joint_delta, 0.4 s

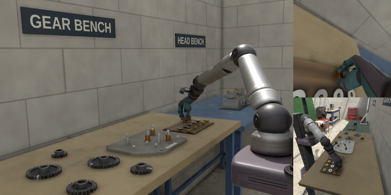R joints 51 52 23 63 -8 32 -17, 633 -393 887, 0 0 -100, 94 -33 0, 14, tips 15 31 124, 24 58 126, 6 61 125, -10 40 64, -21 40 58. Torso joints 597. Base. Camera -200 1017 1241, 61 -78 -14, -79 -61 -3

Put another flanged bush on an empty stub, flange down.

R494456497537504503518486t502512497i499492498m500494498r500500495l500500496
